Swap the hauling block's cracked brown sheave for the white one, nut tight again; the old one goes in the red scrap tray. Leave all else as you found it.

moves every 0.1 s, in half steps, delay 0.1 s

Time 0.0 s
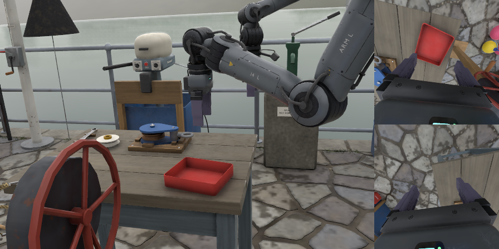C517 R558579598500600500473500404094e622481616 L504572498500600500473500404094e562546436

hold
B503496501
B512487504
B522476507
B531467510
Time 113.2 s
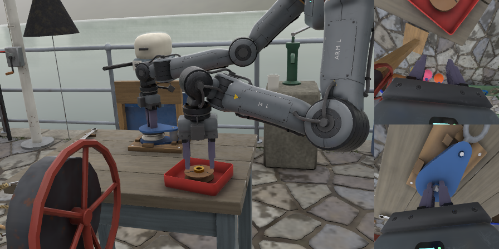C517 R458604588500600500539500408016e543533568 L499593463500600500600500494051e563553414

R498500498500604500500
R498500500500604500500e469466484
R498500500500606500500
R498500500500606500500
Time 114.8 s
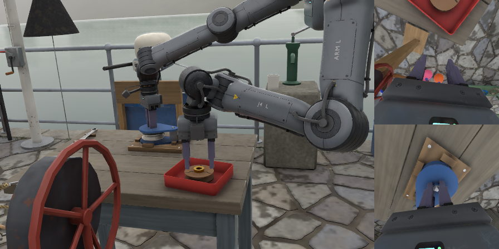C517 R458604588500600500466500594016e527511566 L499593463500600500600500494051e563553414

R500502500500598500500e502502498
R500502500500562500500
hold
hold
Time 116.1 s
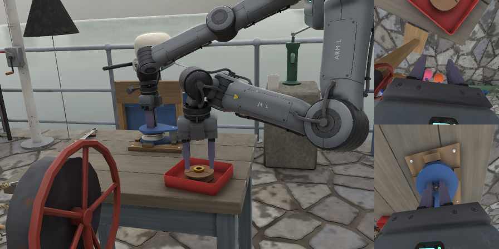C517 R458604588500600500530500595016e527510567 L499593463500600500600500494051e563553414

hold
hold
hold
R500500500500502500500
R500500500500504500500e508520489
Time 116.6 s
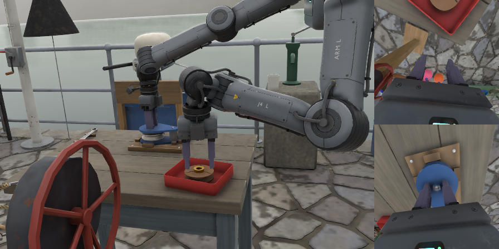C517 R458604588500600500530500595030e527510567 L499593463500600500600500494051e563553414

Re518534481
Re520538485
Re521536491
Re521536495
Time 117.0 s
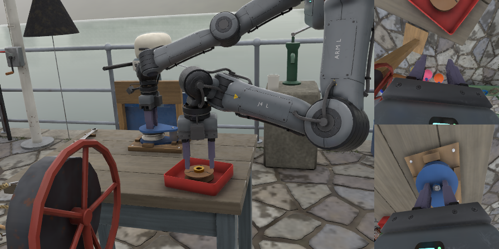C517 R458604588500600500532500595030e530515564 L499593463500600500600500494051e564552414

Re522536499
Re525536503
R500498500e523532505
R500478500500498500500e517524504
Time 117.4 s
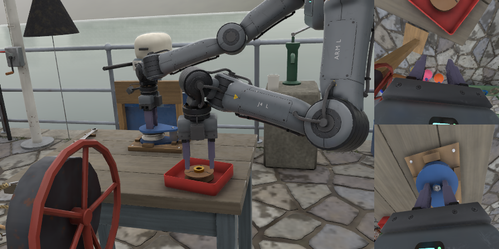C517 R458604588500600500532500595030e535523564 L499593463500600500600500494051e563553414

R500458502500490502500e514518502
R498444502505460507500e525528506
R496436503510426511500e539544519
R498434500512410510500e545548530
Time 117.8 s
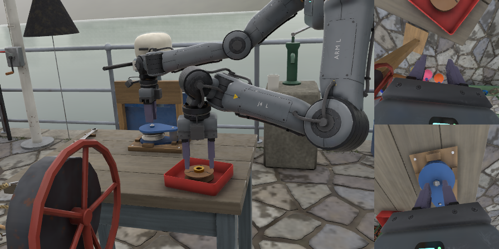C517 R458596588497600502519499598030e540529565 L499593463500600500600500494051e564552414

R496432501512404512500
R496432501512406512500
R496436501512414510500
R496452503507436509500
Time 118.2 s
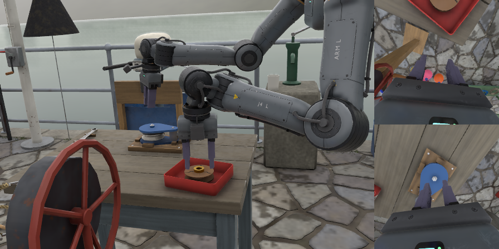C517 R457581588485599505451488586030e549538571 L499593463500600500600500494051e563553414

R498468502505458505500
R500486500502478502500
hold
hold
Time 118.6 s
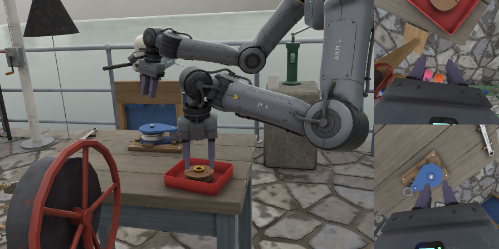C517 R457573588480598503425482563030e552540573 L499593463500600500600500494051e563553414

hold
B500500496
B500500490
B500499482
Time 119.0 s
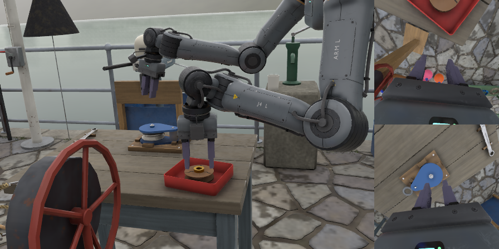C517 R457573589480598503425482564030e552540573 L499593464500600500600500493051e563553414

B500499475
B500499468
B500498462
B500498456
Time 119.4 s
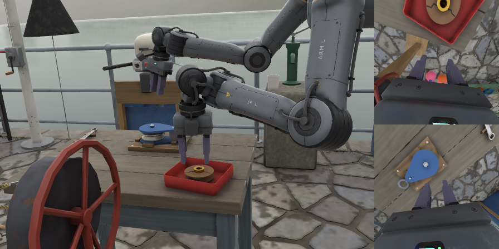C517 R465573601480598505431482570030e557540577 L496593473500600500599500485051e557553417

B500497450
B501496443
B501496438
B501495434
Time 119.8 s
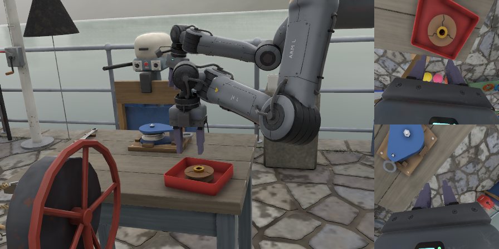C517 R484573623481598508443482580030e570540584 L494593492500600500595500469051e545553426

R500500500 B501493430
B502492427
B503492424
B504491421
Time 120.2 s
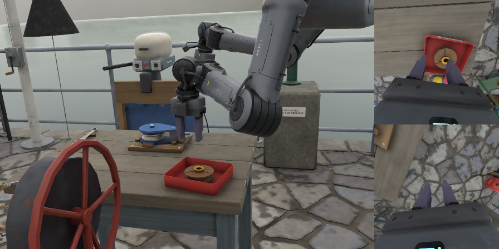C517 R514573649483598512462482591030e589540591 L495593519500600500586500449051e531553442

B505490419
B506490418
B507489418
B508489418
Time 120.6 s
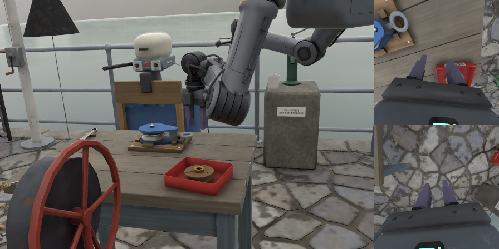C517 R554573671487598516486482597030e611540596 L503593550500600500570500429051e518553467

B509490419
B510490421
B511490423
B511491425
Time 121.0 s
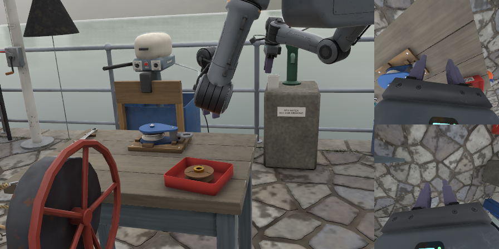C517 R596573684491598519511482598030e634540597 L517593579500600500551500414051e512553495

B511492429
B511493433
B511494437
B511495442
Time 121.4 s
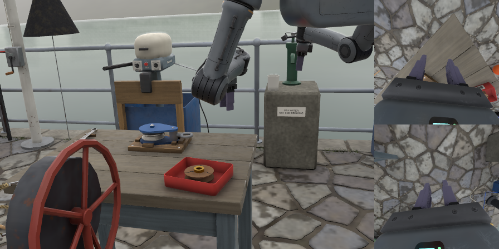C517 R635573688495598520531482593030e653540594 L535593602500600500531500405051e511553522

B510496447
B509497453
B508497460
B507498466
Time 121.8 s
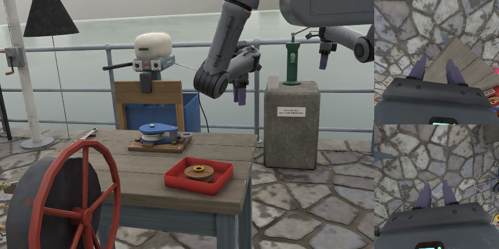C517 R662573686498598521546482587030e666540590 L549593617500600500516500401051e514553542

B506499473
B504499480
B502499487
hold
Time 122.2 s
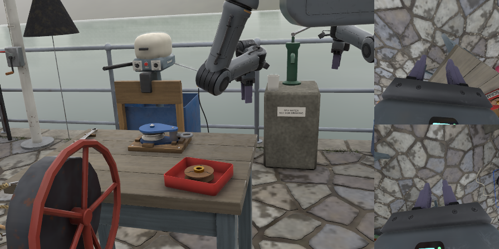C517 R674573683500598521552482583030e672540587 L557593624500600500508500400051e516553553

hold
hold
hold
hold
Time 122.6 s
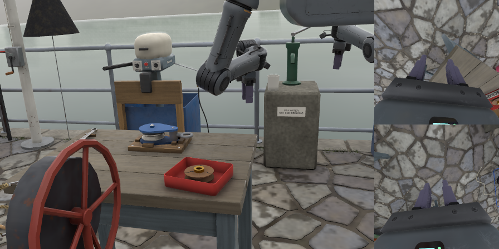C517 R675573683500598521553482583030e673540587 L557593624500600500508500400051e517553554

L477500491500492500510
L451500481500482502500
L425500470500472502500
L408500467500466502500e477492437
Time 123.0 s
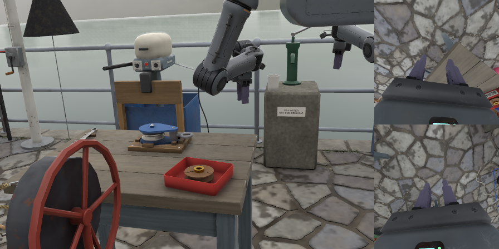C517 R675573683500598521553482583030e673540587 L550593621500600500517500401053e514552551

L400500464500464502500e488492429
L400502462502462502500e498494428
L398500462502462502500e505496435
L398500462500462502500e518500441
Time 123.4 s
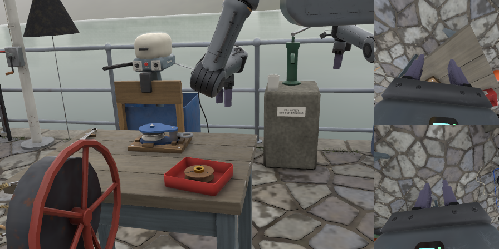C517 R675573683500598521553482583030e673540587 L528593613499600501544502410061e511550536

L398500462501462504500e525500450
L398502462503462504500e532504459
L396502462502462502500e528504472
L398502462500462502500e520504487
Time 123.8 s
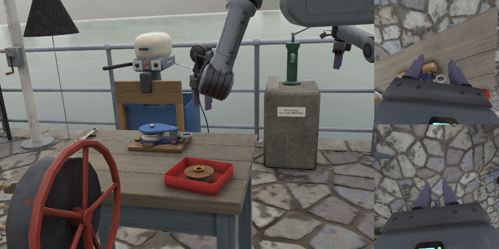C517 R675573683500598521553482583030e673540587 L505593605497600502568503427061e517550524

L396500462501462504500e528508496
L398502462502462502500
L400502462502462502500
L398500464503464504500e505508523
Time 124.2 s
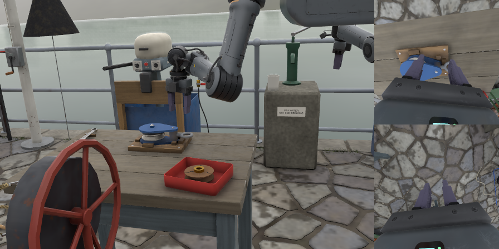C517 R675573683500598521553482583030e673540587 L483593596496600502586505449061e522552523

L402500466502466502500e506510529
L415502468502468502500e496506531
L436502477502476502500e489502524
L460500488500484502500e490500516
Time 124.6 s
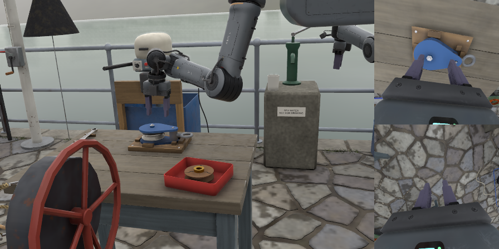C517 R675573683500598521553482583030e673540587 L462593588494600503596506472061e522554529

L481500495
L496500499500498500500
hold
hold
hold
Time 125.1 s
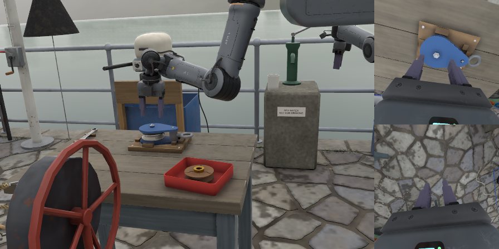C517 R675573683500598521553482583030e673540587 L459593587494600503597507477061e521554531

L479494509500500502500
L456488518501500504500
L431478528501500506500
L418474532501500508500
